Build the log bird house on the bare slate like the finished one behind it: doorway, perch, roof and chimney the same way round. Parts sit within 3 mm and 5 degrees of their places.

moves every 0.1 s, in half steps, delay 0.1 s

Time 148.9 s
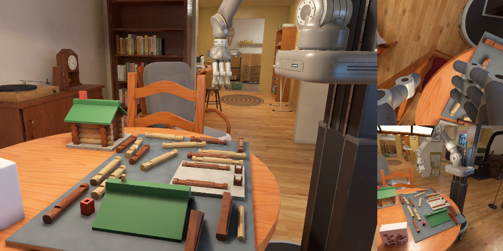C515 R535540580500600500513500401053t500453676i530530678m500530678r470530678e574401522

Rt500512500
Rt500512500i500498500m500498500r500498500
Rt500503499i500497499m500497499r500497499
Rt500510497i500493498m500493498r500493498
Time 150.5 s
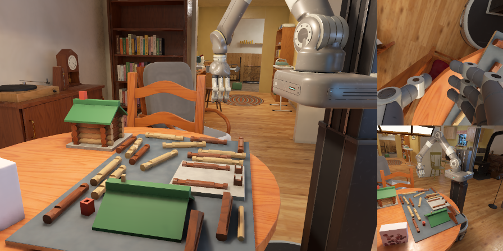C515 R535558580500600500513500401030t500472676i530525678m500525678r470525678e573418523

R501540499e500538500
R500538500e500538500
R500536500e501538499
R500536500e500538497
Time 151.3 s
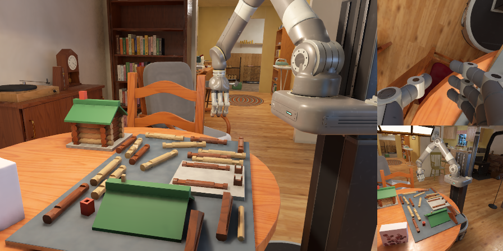C515 R535576580500600500513500401030t500472676i530525678m500525678r470525678e573436523

R500510497
hold
hold
hold
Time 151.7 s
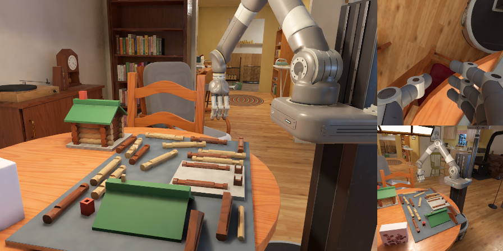C515 R535579580500600500513500401030t500472676i530525678m500525678r470525678e574440522

hold
R489500494e501502501
R473500484500502500500e501502501
R448500468500506500500e485502495
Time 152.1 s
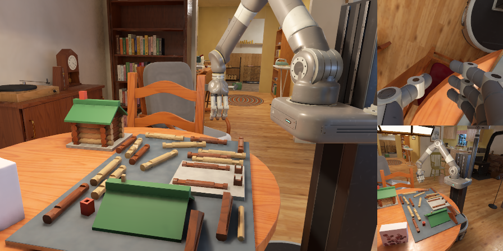C515 R533579579500600500513500401030t500472676i530525678m500525678r470525678e574440522

R425500454500512500500
R404500443500516500500
R396498437500520500500
R394498434500522500500
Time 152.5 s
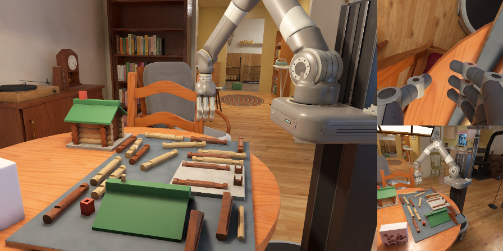C515 R515579568500600500502500400030t500472676i530525678m500525678r470525678e567440519

R392500435500524500500
R392500435500524500500
R394498434500522500500
R399498437500518500500
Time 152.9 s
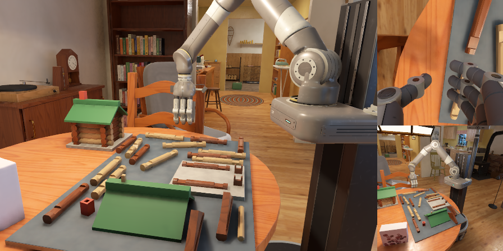C515 R491578554501600500484500401030t500472676i530525678m500525678r470525678e553443513

R410500446501514501500
R433504460500510503500
R456506472
R477510486499502501500
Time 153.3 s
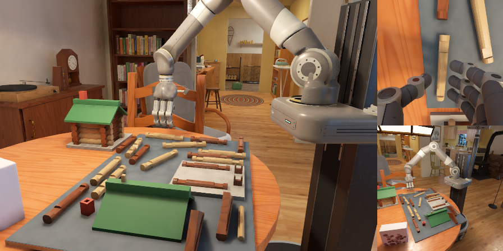C515 R474579544500600500474500403030t500472676i530525678m500525678r470525678e542447507

R492512497
hold
hold
R501500499
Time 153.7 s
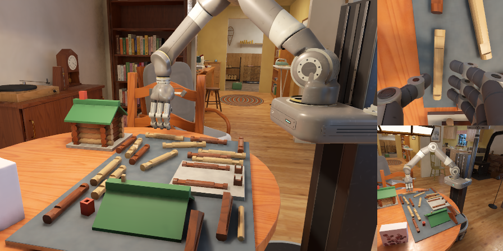C515 R471580542500600500473500404030t500472676i530525678m500525678r470525678e539449507

hold
R500502500
R500510500
R501522501
R503536503501500499500
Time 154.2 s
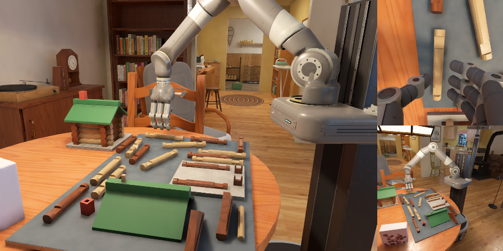C515 R471581542500600500474500404030t500472676i530525678m500525678r470525678e539449508

R503546503
R501542501
R501534501
R501522499
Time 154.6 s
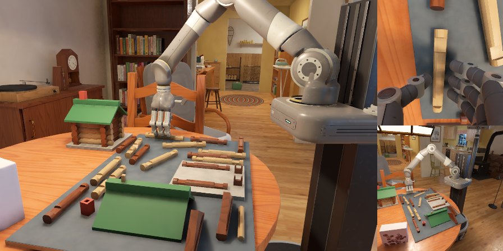C515 R472590542501600500474500404030t500472676i530525678m500525678r470525678e536454510

R501512499t500504500i500496500m500496500r500496500
R500504500i500495500m500495500r500495500
R500502500t500504500i500495500m500495500r500495500
R500502500t500504500i500495500m500495500r500495500
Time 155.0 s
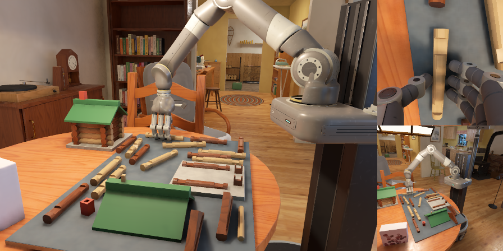C515 R472594542500600500474500404026t500474676i530523678m500523678r470523678e535455510

Rt500504500i500495500m500495500r500495500
Rt500503499i500499499m500499499r500499499
Rt500508497i500497498m500497498r500497498
R500498500t500513495i500495498m500495498r500495498
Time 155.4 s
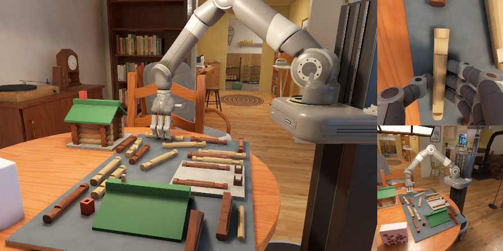C515 R472594542500600500474500404020t500476676i530519678m500519678r470519678e535455510

R500488500i500494498m500494498r500494498
R500474500m500493498r500493498
R502458496t500512496i500493498
R504450489
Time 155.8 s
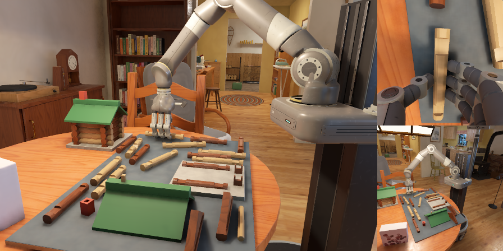C515 R472591542500600500474501404019t500478675i530520678m500520678r470520678e536454510

R506460471500506500500
R512480447500512500500
R519494422500522500500
R524498404500534500500
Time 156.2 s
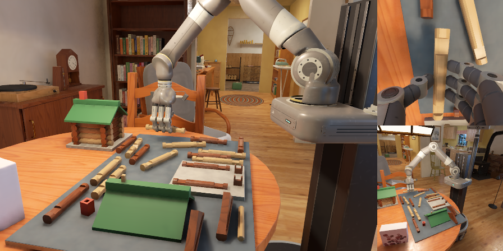C515 R474583535500600501469501405018t500478675i530519678m500519678r470519678e539447504

R526498394499546499500
R528500387499554499500
R530500386500560500500
R530500386500564500500
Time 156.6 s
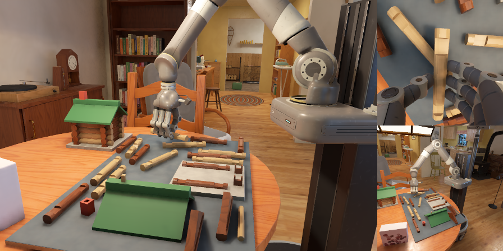C515 R479583512500600500439500420018t500478675i530519678m500519678r470519678e540439490

R530498386499566499500
R530500386499566499500
R530500386499564499500
R528500387500562500500
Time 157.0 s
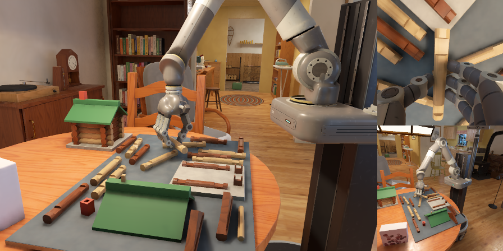C515 R486583487500600500408500460018t500478675i530519678m500519678r470519678e542434473

R529500388500558500500
R528498390499550499500
R526500400499540499500
R521500415499530501500
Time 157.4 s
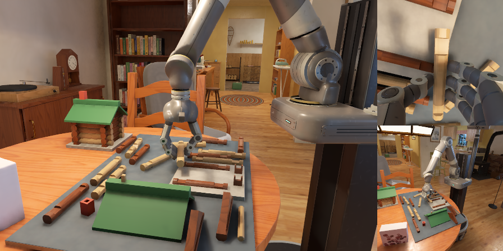C515 R493583461500600500400500503018t500478675i530519678m500519678r470519678e546431458

R515504439499518501500
R511508461499510499500
R507512481
R502510493
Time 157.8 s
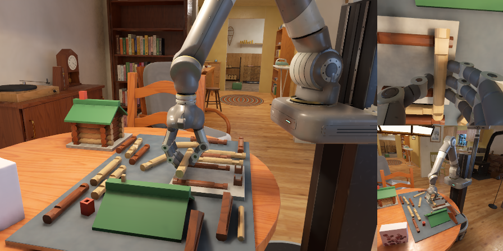C515 R497584447500600500402500519018t500478675i530519678m500519678r470519678e548431449

R500506500
hold
hold
hold
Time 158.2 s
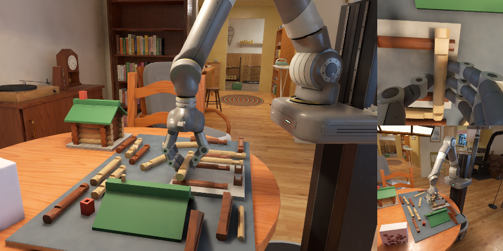C515 R497586446501600500402501519018t500478675i530519678m500519678r470519678e547431449

R503506500501500507500
R503512500501500513500
R503516500501500510500
R501518501501502504500
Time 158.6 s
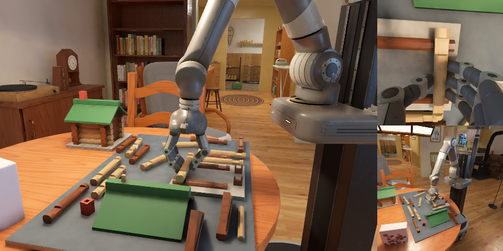C515 R497587446495600500402495519018t500478675i530519678m500519678r470520678e547431449

R500516500
R500510500501500501500t500509497i500495499m500495499r500495499
R500504500t500503499i500498500m500498500r500498500
Rt500499500i500501500m500501500r500501500
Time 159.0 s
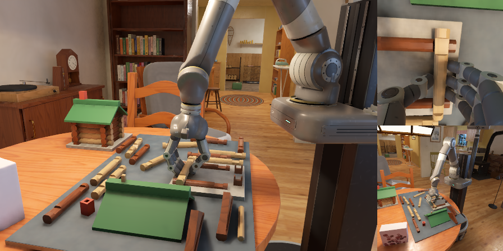C515 R497590446493600501402493520019t500478675i530520678m500520678r470520678e545433447

Rt500498500i500502500m500502500r500502500
Rt500496500i500503499m500503499r500503499
Rt500496500i500503499m500503499r500503499
Ri500502500
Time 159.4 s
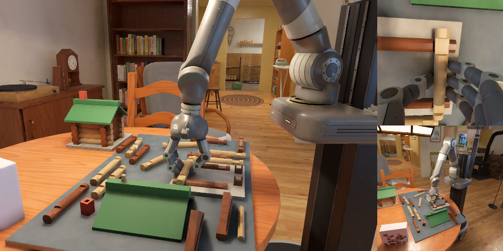C515 R497590446493600501402493520022t500476675i530522678m500522678r470522678e545433447

Rt500497500
Rt500497500
Rt500497501
Rt500497501
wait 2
R500488500
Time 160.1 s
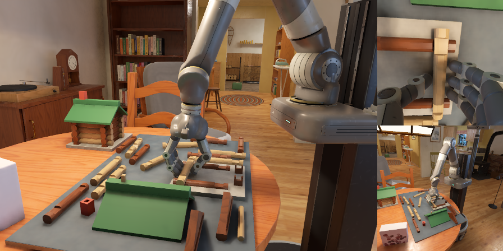C515 R497590446493600501402493520028t500473675i530524678m500524677r470524677e545433447

R499472501
R497456505t500500501i500501500m500501501r500501501
R492452512500502500500t500501500
R477468528499508499500i500502500
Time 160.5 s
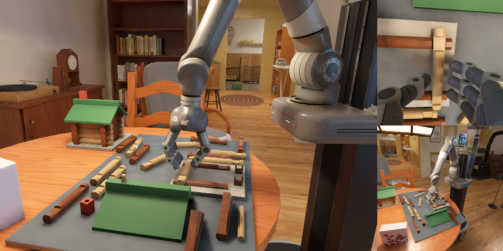C515 R497583447493600501402493520030t500472676i530524678m500525678r470525678e550430448

R460488549499516496500
R443504569500530494500
R434510582498540494500
R433510584498542494500e442534516
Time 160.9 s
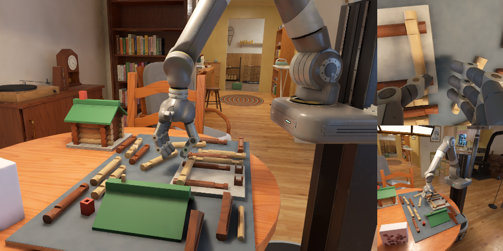C515 R487581459497600501407496537030t500472676i530526678m500525678r470525678e548430452

R439510578499536496500e447534512
R454510557499524499500
R469510538500512500500
R485512519500504500500
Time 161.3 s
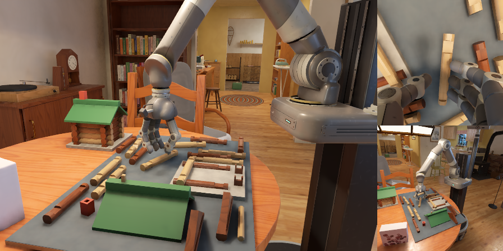C515 R475583474500600500418500558030t500472676i530526678m500525678r470525678e536438456

R495514507
R499508501501500501500
hold
hold
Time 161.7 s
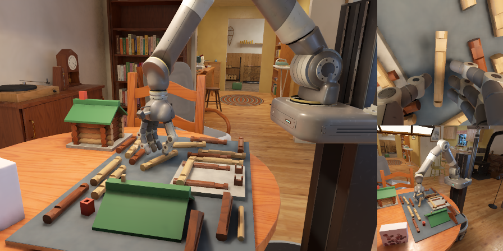C515 R473585476500600500419500558030t500472676i530526678m500525678r470525678e533440457

R503510500
R501522501
R501530501
R500532500
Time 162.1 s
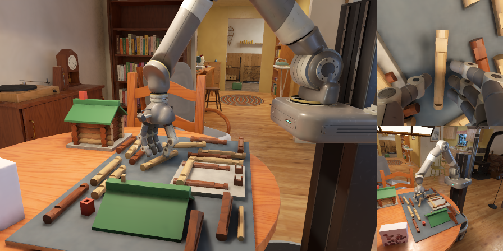C515 R473589476500600500419500558030t500472676i530526678m500525678r470525678e532441457

R500524500
R500514500t500504500i500496500m500495500r500495500
R500506500t500505500i500495500
Ri500495500m500494500r500494500
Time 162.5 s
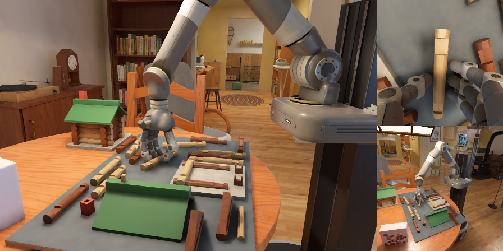C515 R473593476500600500419500558027t500474676i530524678m500523678r470523678e528444458

Rt500505500i500495500m500494500r500494500
R500500500t500499500i500495500
Rt500504498i500498499m500498499r500498499
Rt500510496i500497498m500496498r500497498
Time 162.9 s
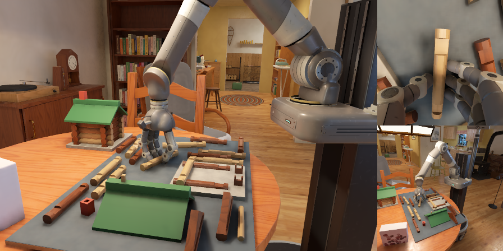C515 R473593476500600500419500558020t500475676i530519678m500519679r470519679e528444458

R500500500t500515494i500496497m500495497r500495497
R500488500t500514495i500495498
R500472500m500493498r500494498
R504450499t500512496m500493498
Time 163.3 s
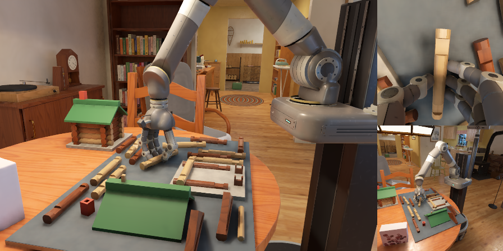C515 R473592476500600500419500558018t500478675i530520677m500519678r470519678e529444458

R510436494
R525444483500498500500
R543462470500494500500
R564484454500488500500
